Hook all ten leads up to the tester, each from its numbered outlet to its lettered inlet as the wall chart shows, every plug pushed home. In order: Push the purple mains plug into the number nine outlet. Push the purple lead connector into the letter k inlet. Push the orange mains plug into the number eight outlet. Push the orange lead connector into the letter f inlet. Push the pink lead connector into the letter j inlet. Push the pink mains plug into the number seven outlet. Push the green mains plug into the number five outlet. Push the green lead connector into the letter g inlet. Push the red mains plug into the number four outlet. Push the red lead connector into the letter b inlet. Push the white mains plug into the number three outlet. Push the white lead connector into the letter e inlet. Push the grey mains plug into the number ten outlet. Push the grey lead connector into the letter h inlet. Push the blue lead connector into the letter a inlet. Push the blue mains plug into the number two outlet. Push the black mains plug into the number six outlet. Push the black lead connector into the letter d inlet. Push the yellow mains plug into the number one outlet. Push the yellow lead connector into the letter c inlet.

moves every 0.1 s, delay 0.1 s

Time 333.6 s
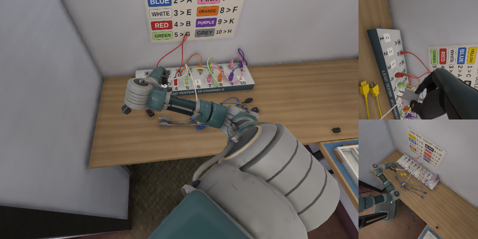C558 R487625372565568533465488593004t517532624i516559625m506545563r490543556l478542550e543612322 E455557

R483521535503515495500t502525490
R487517540502510497500
R491514543501506498500
R494512545
R496512542501500501500
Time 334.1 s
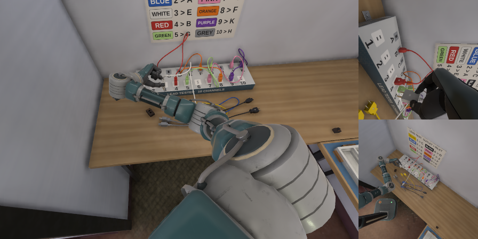C558 R479635390578560518489486598004t517533623i516559625m506545563r490543556l478542550e520611324 E455557

R497514535
R499517527
R499519520
R500517513
R500509505
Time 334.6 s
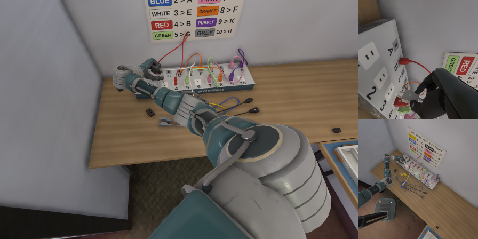C558 R476643407578560518489485598004t517533623i516559625m506545563r490543556l478542550e509606327 E455557

R501502500t500523491i504476489
R502499499500500500500t499514495i503484494m500500499
Rt498510497i501488496
R500499499t500510497
hold
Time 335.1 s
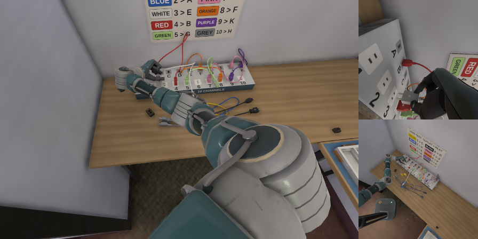C558 R476645409578560518489485598005t515532624i517559625m506545562r490543556l478542550e508605327 E455557

Ri502489496
R500501498
R501505497500499500500
R501507497
R501504498
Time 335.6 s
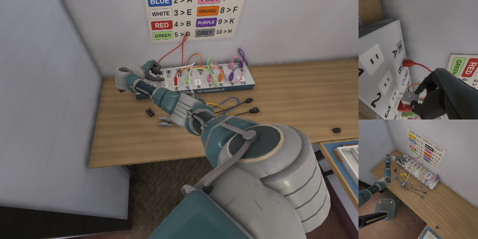C558 R476646409578560518489485598006t515531624i516559625m506545562r490543556l478542550e508606326 E455557

R500502499
R500502499
R500503498
R500504498
R500504498
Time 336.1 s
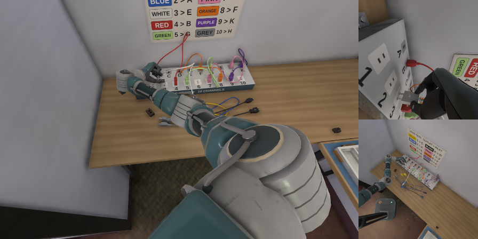C558 R476649409578560518488485598006t515531624i516559625m506545562r490543556l478542550e507606326 E455557

hold
Rt503514496i502486495m500500501
Rt504517495i503483494
R501501499t504520493i503481492
R501501499499499504500t506530487i506471486l500500501
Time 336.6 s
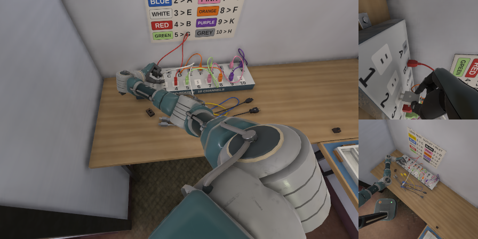C558 R476650409578560518488485598005t514532624i516559625m506545562r490543556l478542550e507606326 E455557

R502501499499498510500t507537481i508464479
R503502498499498512500e519503502
R503504497i508463479
R502506497t508536482l501500500
R501509497i508463478
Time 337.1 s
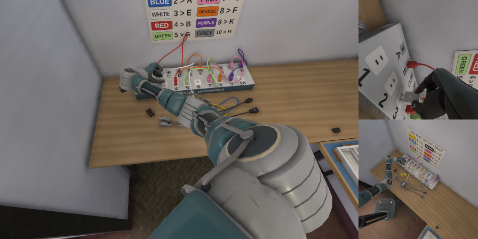C558 R476650409569569519488485598003t513534623i516559625m506545563r490543556l478542551e512607327 E455557

R502511496
R503510496
R504512495
R504515495
R504517494t507535482i508462477
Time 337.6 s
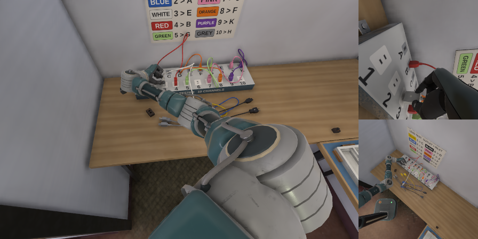C558 R477652409569569520488484598002t513535623i516560625m506545563r490543556l478542551e513608326 E455557

R504520493
R505521493
R505516492
R505516491
R505515491
